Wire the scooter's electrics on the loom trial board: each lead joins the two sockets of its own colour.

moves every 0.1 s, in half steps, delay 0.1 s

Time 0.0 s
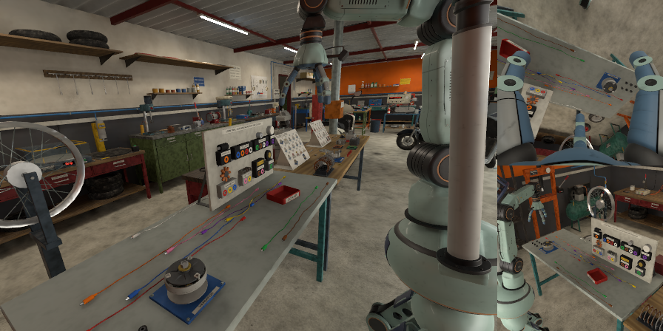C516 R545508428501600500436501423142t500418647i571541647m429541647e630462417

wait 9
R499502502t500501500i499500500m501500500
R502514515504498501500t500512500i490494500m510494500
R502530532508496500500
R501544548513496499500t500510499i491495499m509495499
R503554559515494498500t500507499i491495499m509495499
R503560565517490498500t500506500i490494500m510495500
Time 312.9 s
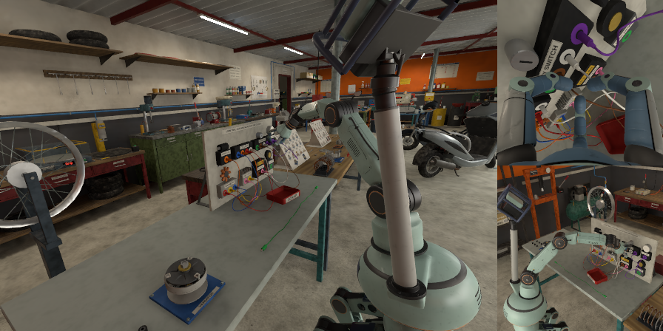C516 R535572591439571536562570465024t500480633i517510633m482510633e595518483

R495496395498482491500
R487504395498480491500
R481514393498478491500
R483520394498476491500
R485522396498476493500
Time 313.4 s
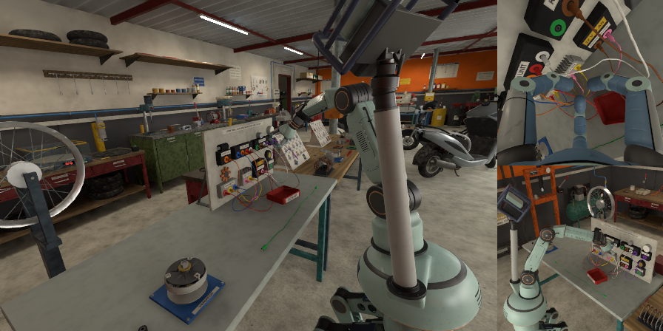C516 R532573562439575525572566477023t500481633i517510633m483509633e596506463

R484526398498476493500
R482528400498476493500
R482530400500474494500
R484532398500474494500
R484534398497472495500
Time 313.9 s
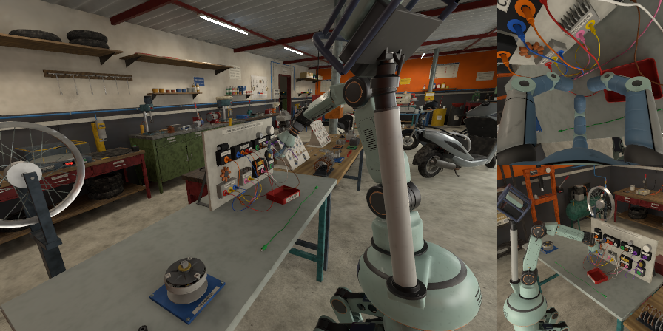C516 R528580534439579511579561494023t500481633i517510633m483509633e599501450

R484534400497472495500
R485534403497472495500
R484534400499470498500
R484534400499468498500
R484536400497466497500
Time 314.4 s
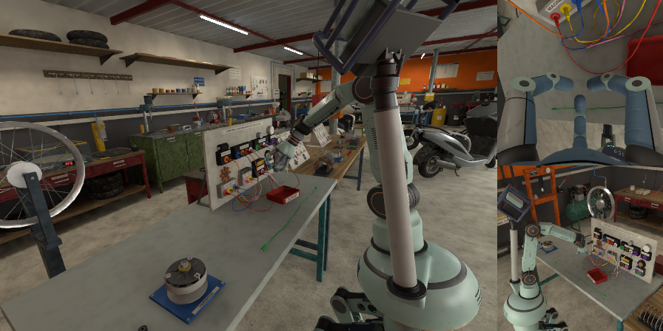C516 R524591502442581492579558518023t500481633i517510633m483509633e602499442

R485536405497468497500
R483540402497466497500
R483540402496464499500
R485538405496464499500
R485540403496464499500
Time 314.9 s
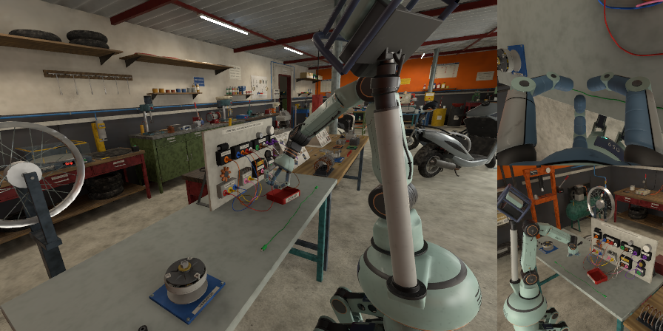C516 R520600478448582475572558539023t500481633i517510633m483509633e602499442

R483542404496464501500
R482544406496464501500
R483546408498464501500
R483550408498464501500
R484556415496466501500
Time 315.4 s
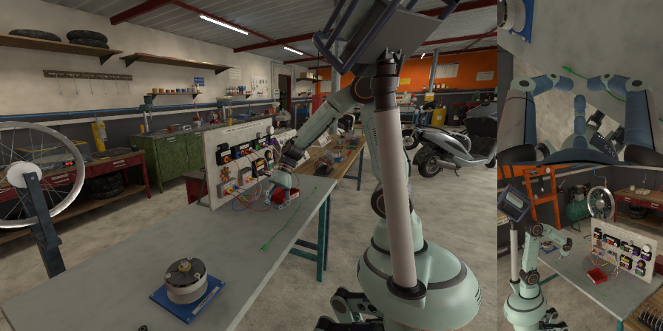C516 R516612451460581457555559560023t500481633i517510633m483509633e595501446

R484558429496470501500
R488556453498482501500
R492548477500494500500
R498528491500498500500
hold
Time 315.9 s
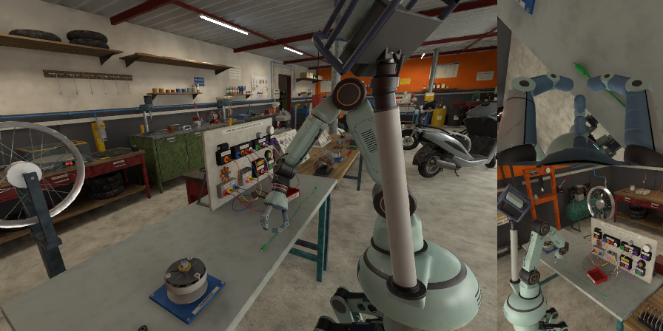C516 R514626437469580449543560568023t500481633i517510633m483509633e582506450

R499500502
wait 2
R500500500
hold
R498500499
hold
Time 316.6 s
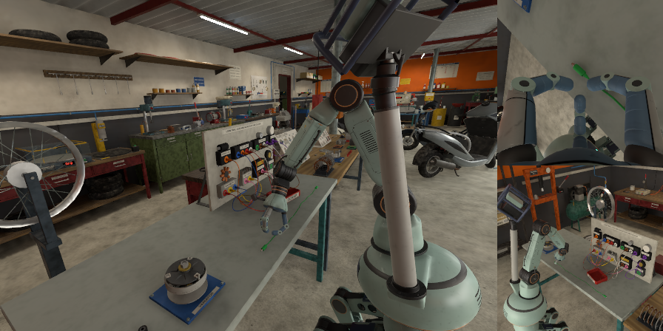C516 R514627437469580449543560568023t500481633i517510633m483509633e582507450

hold
hold
R494512490
R490526483
R487532478499500502500
R487530480
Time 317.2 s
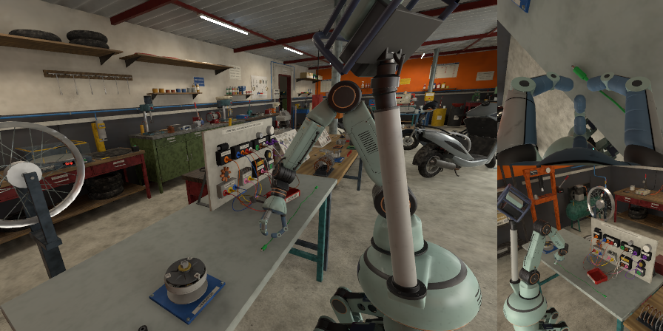C516 R512630434469580449542560568023t500481633i517510633m483509633e578509450

R493526488
R497522497
R500516500
R500512500
hold
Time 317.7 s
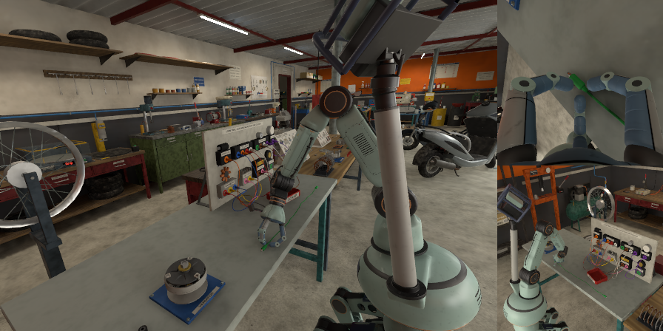C516 R511636432468580449542561568022t500481633i517509633m483509632e574511452

R500504500i499500500
Ri499501500m500502501
hold
Rt500505500i495499500m504500501
R500504500m504499501
Rt500505500i496498500m505499500
R498506499t500505500i496498500m505499500
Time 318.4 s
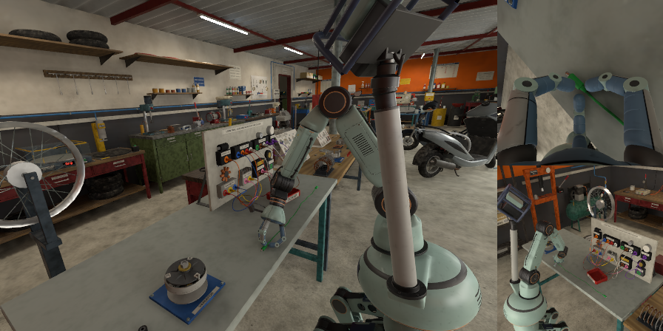C516 R511637432468580449542560568015t500485633i513507632m486506633e574511452

Rt500504500i496498500m505499500
Ri496499500m505499500
R500506500t500499500i496498500m505499500
Rt500500499i499500500m501500500
Rt500504498i495498497m505499497
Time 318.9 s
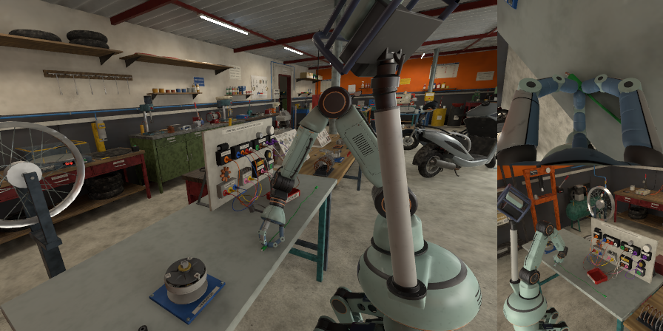C516 R511637432468580449542561568007t500487633i510505633m490504633e573512452

Rt500505497
Rt500504498m505500497
R498502499t500503499
R498496499i495499497
R499486498i495498496m506499496
R501478498i494498495m506497495
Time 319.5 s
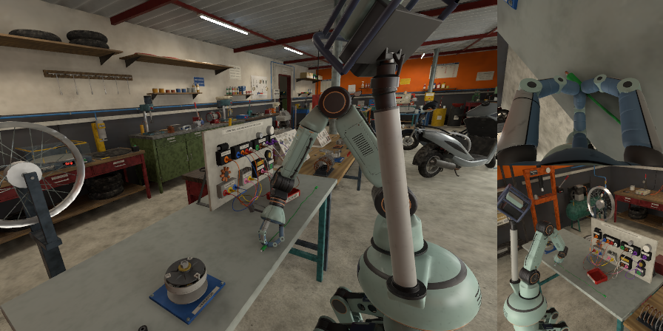C516 R511636432468580449542561568004t500491631i509504632m491504632e574511451

R502468501t500503499i493497496m507497496
R500464500i493497496m507497496
R500476500t500503499i492497495m508497495
Rt500504498i491496494m509496494
Ri490496493m510496493
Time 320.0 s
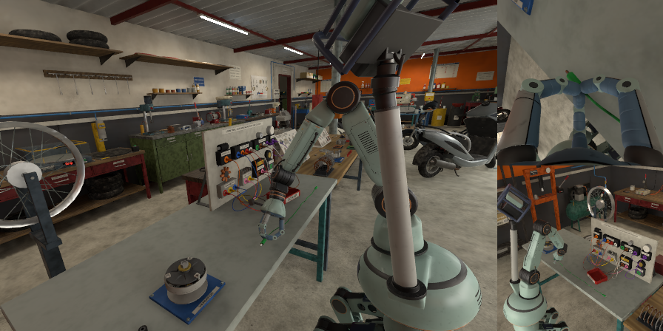C516 R511629432468580449542560568001t500493630i509503632m491503632e579508449

Rt500505497i489496492m511495492
R500496500i488495492m512495492
R501478504
R502456515500506500500
R508444539502516501500
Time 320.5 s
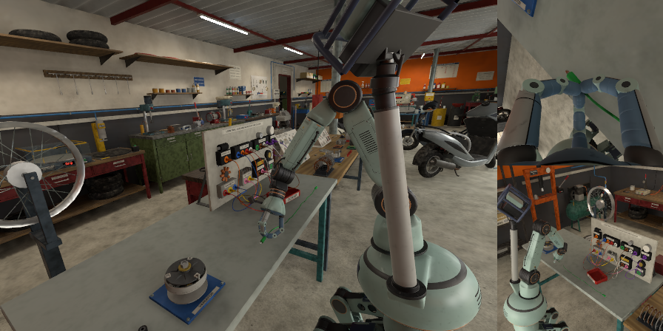C516 R511625433467580449543561567001t500493630i509503633m491503633e583506448

R512442561502526499500t500506497i488495491m512495491
R514446576502532499500
R515452583502534501500
R516454587504536501500
R516456587504536501500m513494491
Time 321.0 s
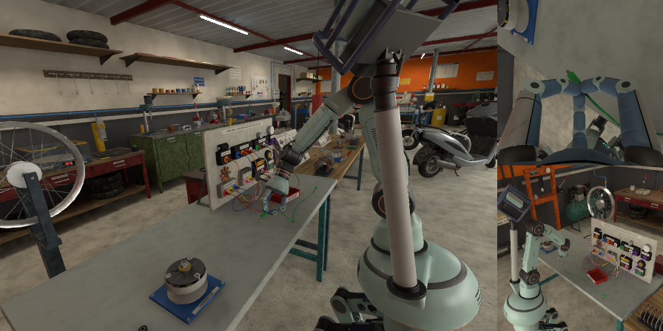C516 R514610455454581463561559553001t500493631i509503633m491503633e598500444

R516460587504536501500
R517460590503536503500
R517460592503534503500
R515462591503534503500
R514462593503536503500
